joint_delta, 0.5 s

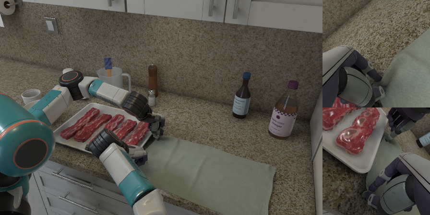R joints 106 24 -80 127 -116 87 -118, 442 61 16, 10 -10 -99, 78 62 1, 0, tips 16 40 122, 21 55 121, 6 36 87, -8 31 78, -18 32 70. L joints 116 50 -96 111 67 -90 99, 591 208 15, 4 -13 -99, -79 -61 5, 0, tips 16 -40 122, 21 -55 121, 6 -37 87, -9 -32 78, -18 -32 70. Torso joints 243. Camera 282 -597 698, 31 79 -53, 93 -37 0

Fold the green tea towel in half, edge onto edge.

R523492522480535509486500t500505498i499495498m500500500r500500500l501500500 L517497517491520480485501t500494498i500505498m500500500r500500499l500500501
